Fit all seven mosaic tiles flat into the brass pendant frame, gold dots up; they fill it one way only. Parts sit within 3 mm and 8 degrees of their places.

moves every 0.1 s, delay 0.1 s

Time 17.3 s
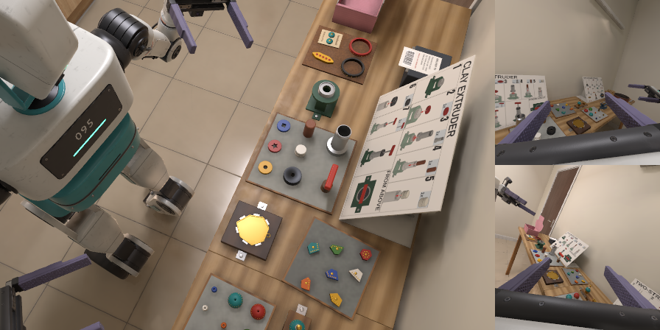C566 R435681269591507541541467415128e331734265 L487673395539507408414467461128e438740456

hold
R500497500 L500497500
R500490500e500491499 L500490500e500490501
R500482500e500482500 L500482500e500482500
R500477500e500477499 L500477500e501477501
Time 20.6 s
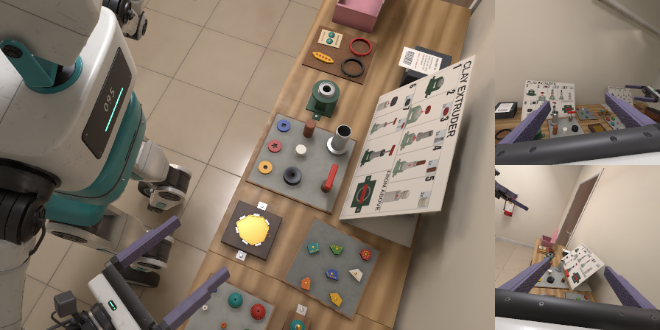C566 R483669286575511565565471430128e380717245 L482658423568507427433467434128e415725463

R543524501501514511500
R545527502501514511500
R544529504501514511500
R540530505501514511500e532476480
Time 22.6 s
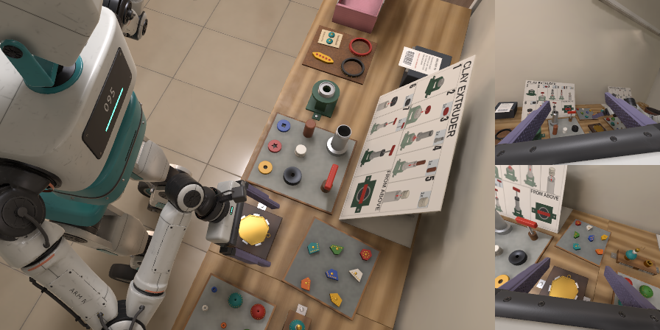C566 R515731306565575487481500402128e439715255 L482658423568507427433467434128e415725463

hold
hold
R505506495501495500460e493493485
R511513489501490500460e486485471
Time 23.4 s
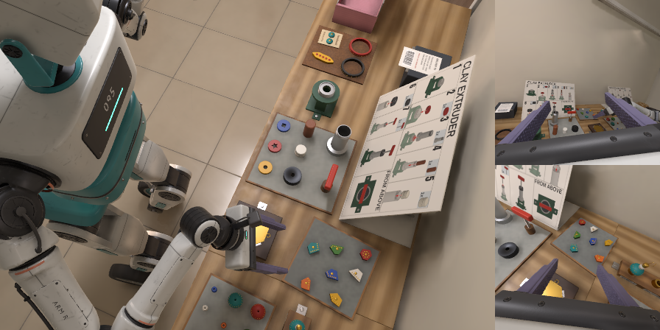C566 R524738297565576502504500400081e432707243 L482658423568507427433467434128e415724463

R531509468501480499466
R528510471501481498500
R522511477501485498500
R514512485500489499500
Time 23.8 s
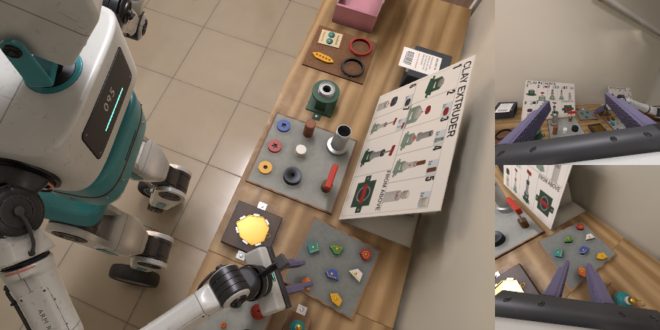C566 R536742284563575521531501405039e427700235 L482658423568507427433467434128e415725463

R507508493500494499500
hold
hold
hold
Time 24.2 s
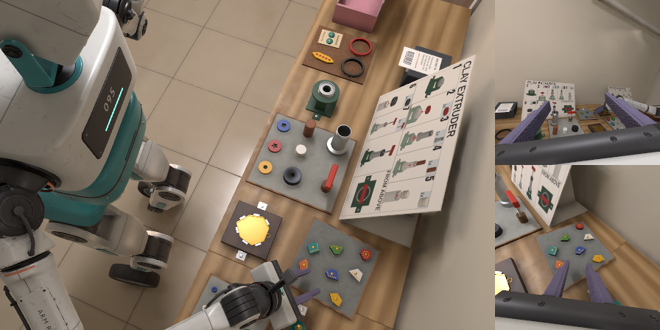C566 R539745281562574527539501408039e428699235 L482658423568507427433467434128e415725463

R501499499499504500493
R502498498499509500500
R503498498500513500500
R505499497500517500500
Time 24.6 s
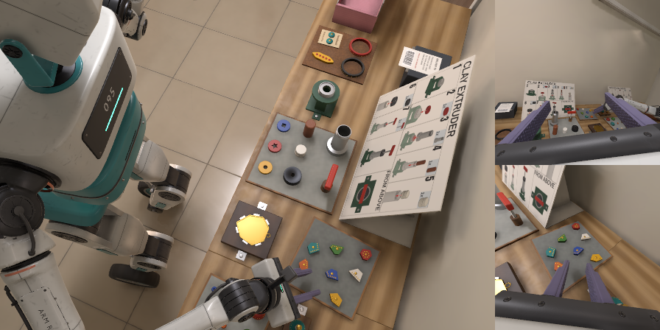C566 R539745280564574520530500405037e428699235 L482658423568507427433467434128e415725463

R507499496500518499500
R508499495500519499500
R508499495500519500500
R508499495500518500500
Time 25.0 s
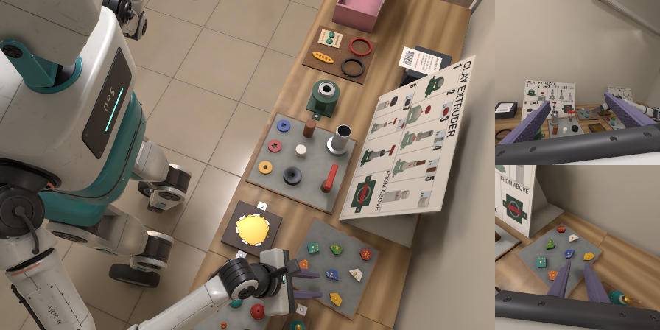C566 R542744278568574502503500400032e431703239 L482658423568507427433467434128e415724463

R509499494499518499500
R510499493499519499500
R510500494500519500500
R510500494500518500500e521498516
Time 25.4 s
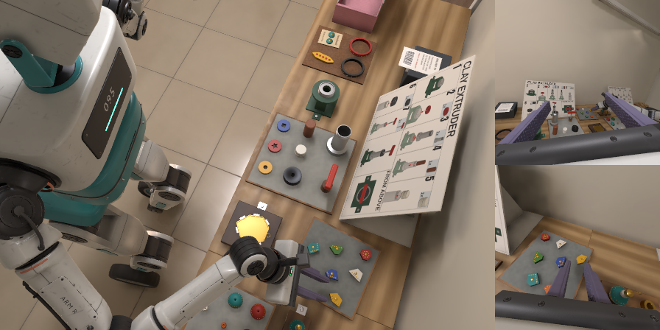C566 R546744276566573483475500403032e438707247 L482658423568507427433467434128e415724463

R509500494499518499500e523490512
R509500494499518499500e525486512
R509501495500518500500e525485514
R508501495500518500500e525483515
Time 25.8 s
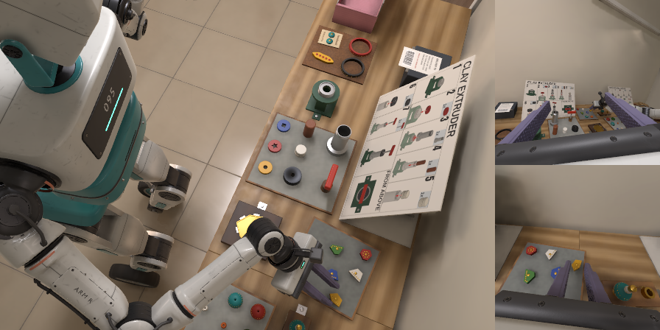C566 R551744273559573465449500414032e448704253 L482658423568507427433467434128e415725463

R507501495500519500500e525481517
R506500495500519500500e524481519
R505501497500518500500e523482521
R504501497499517500500e521482522
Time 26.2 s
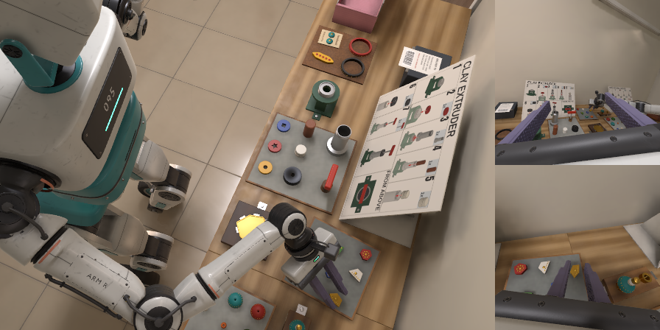C566 R554744271547573450427500432032e459697261 L482658423568507427433467434128e415724463

R502501498499514500500e517485520
R501501499500511500500e512488516
R500501499500506500500
hold
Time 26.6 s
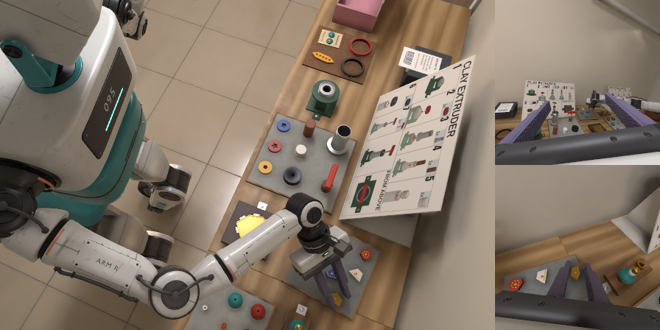C566 R555745270536572441415500448032e467690269 L482658423568507427433467434128e415725463

R500501500
hold
R500502500
R500506501500499500500e500497498
R501511501501498499500e500496496
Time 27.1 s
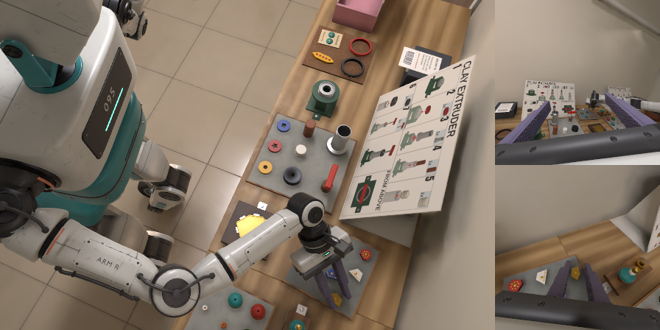C566 R555746270536572441415499448032e467690270 L482658423568507427433467434128e415725463

R501510501e500498498
R500508501e501497500
hold
R500501500
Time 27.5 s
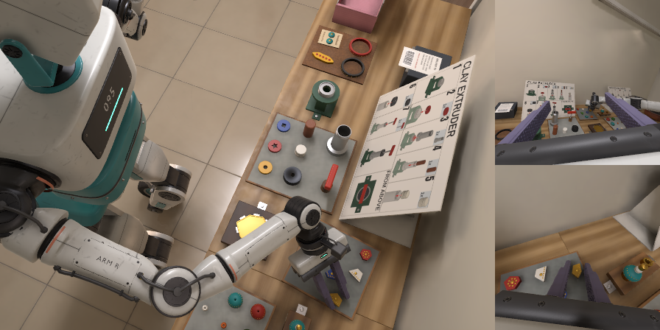C566 R555750270538572442416501446032e467688269 L482658423568507427433467434128e415724463

hold
R500500500500500501484
R500500500
Re501496499
hold
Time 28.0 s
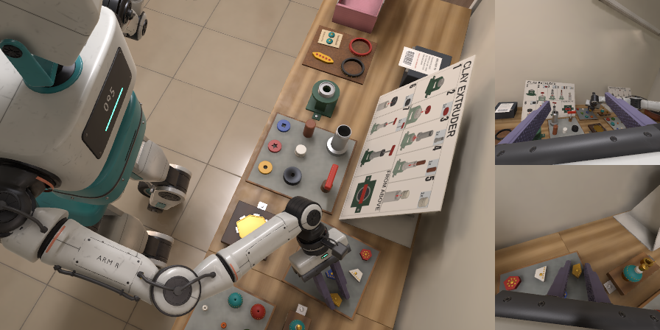C566 R555750270537572442416500446032e468688270 L482658423568507427433467434128e415724463

hold
hold
hold
R500500500500500500493
R500500500500500500504
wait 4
R500495500
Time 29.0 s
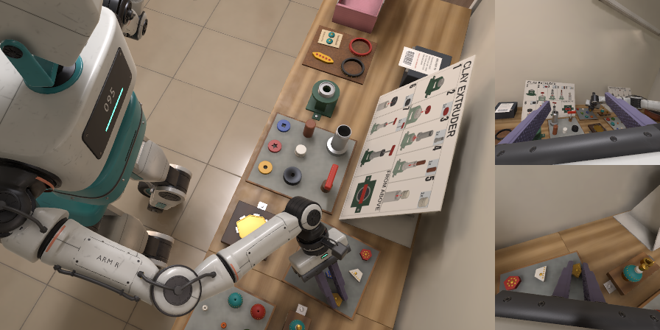C566 R555750270537572442416500446021e468687269 L482658423568507427433467434128e415725463

R499490501e501490496
R496489502e501487494
R492490505500500500500e500492494
R486491510500499500500e498496492
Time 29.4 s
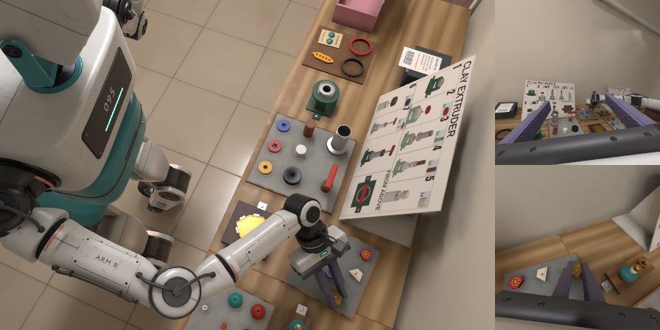C566 R554746271538572442416500446021e468684268 L482658423568507427433467434128e415725463

R479491515e497496491
R473492518e498491491
R469494522500499501500e500488493
R465496525e501485495
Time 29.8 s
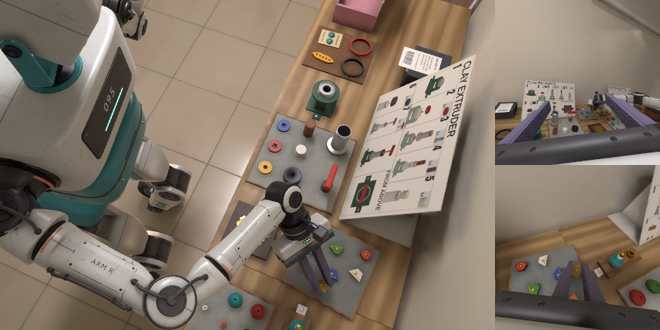C566 R544742278539572442417501445021e467681264 L482658423568507427433467434128e415725463

R462497527e504483501
R460498528500500501500e506481505
R459499529500499501500e508479510
R459500529e510477516
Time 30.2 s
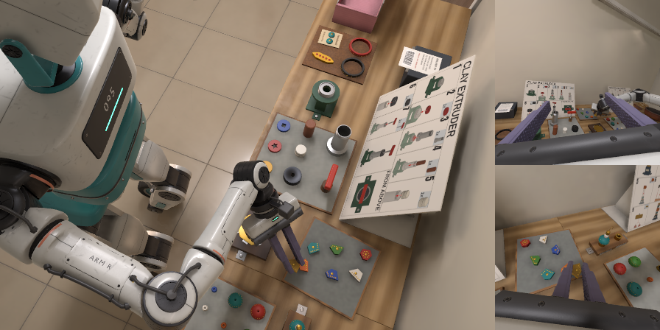C566 R527741290540572443418501443021e468674263 L482658423568507427433467434128e415724463

R460500528500500501500e510480519
R463502526500500501500e509486520
R467503524e508491520
R471504521500499501500e507493520
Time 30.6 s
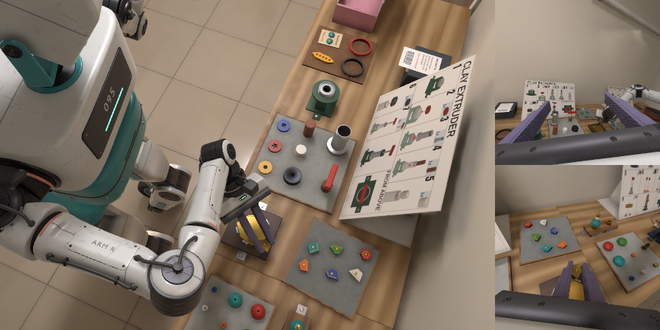C566 R510741302540572444418501442021e472666270 L482658423568507427433467434128e415725463

R476504517e506494519
R483505512e504498514
R490505507500500500500
R495504503
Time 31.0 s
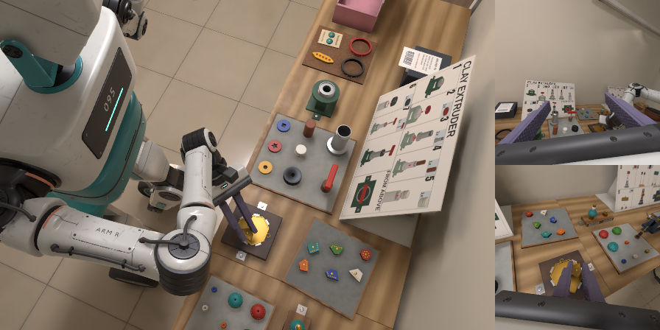C566 R502743309541572444419500441021e475664278 L482658423568507427433467434128e415725463

hold
hold
hold
R500503501500499500500
R500506501
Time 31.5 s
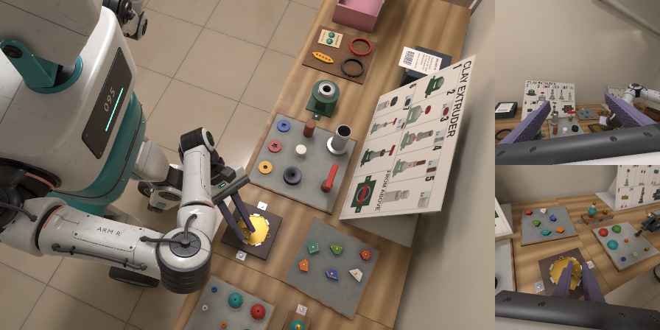C566 R501744309541572444419500441021e475665278 L482658423568507427433467434128e415725463

R500507501
R500507500
R500505500
R499502499
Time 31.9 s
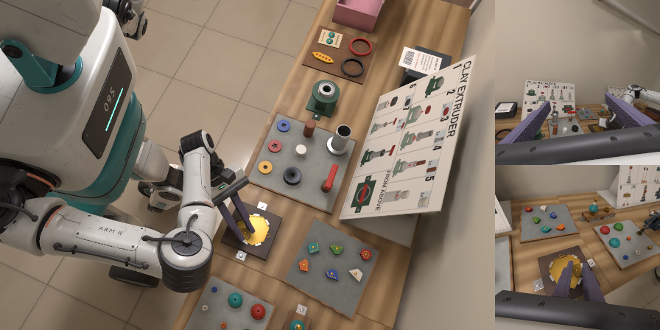C566 R500747310541572444420500441021e475666279 L482658423568507427433467434128e415725463

R499501499
R499502500
R500501500
hold
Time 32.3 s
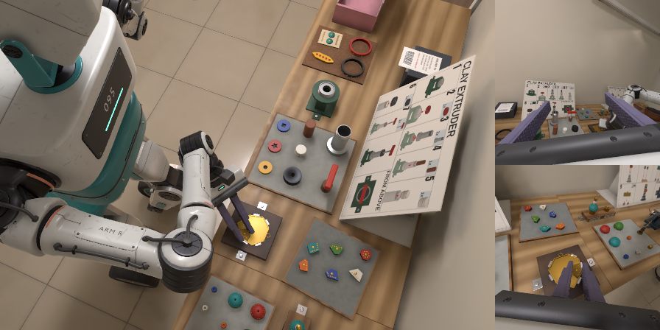C566 R500747309541572444420500440021e475667279 L482658423568507427433467434128e415725463

hold
R500500500500500500510
R500500500500500500506
hold
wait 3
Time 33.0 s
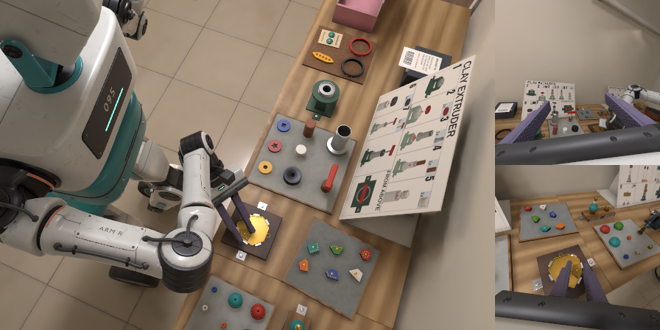C566 R500747309541572444420500441027e475667279 L482658423568507427433467434128e415725463

R500498500
R500493500
R502490499
R507490497500502500500
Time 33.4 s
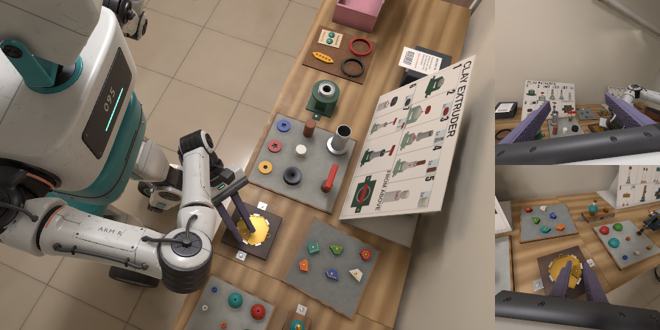C566 R500746309541572444420500440027e475666279 L482658423568507427433467434128e415725463

R514491494500504500509
R521492490500505500500
R529494487500506500500
R535495484500506500500
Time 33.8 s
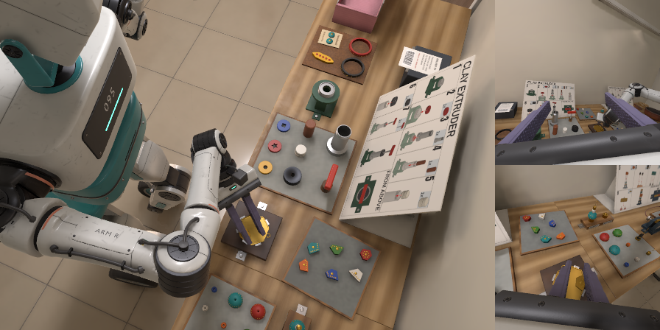C566 R508742306538572442416500446036e474664277 L482658423568507427433467434128e415725463

R539496483500506500500
R543498481500505500500
R544500481500505500500
R544501481500505499500
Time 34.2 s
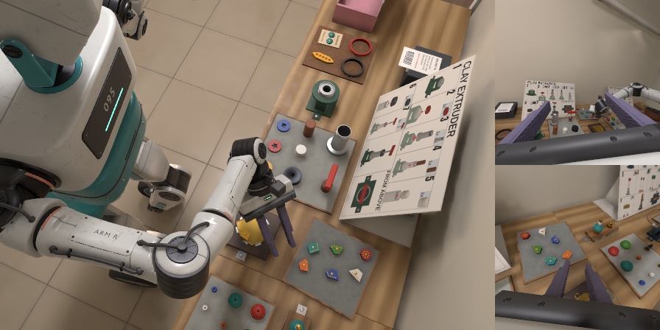C566 R525741298531572438411499454036e474663276 L482658423568507427433467434128e415725463

R543501482500505499500
R541503483500505499500
R537505484500505499500
R532506487500505499500
